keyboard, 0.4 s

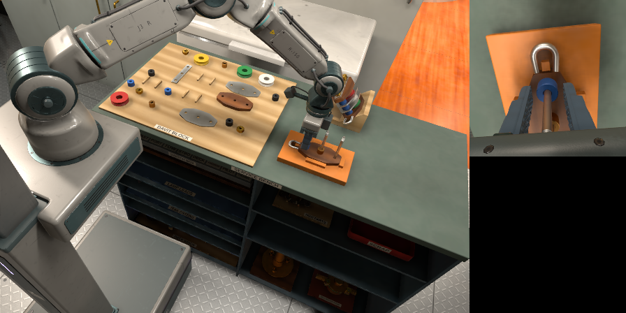R 269 724 693, 0 100 -1, 41 1 91, 33. Base. Camera 1585, 6 76 65, 100 -7 0

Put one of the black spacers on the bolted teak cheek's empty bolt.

> a2 r75 w6
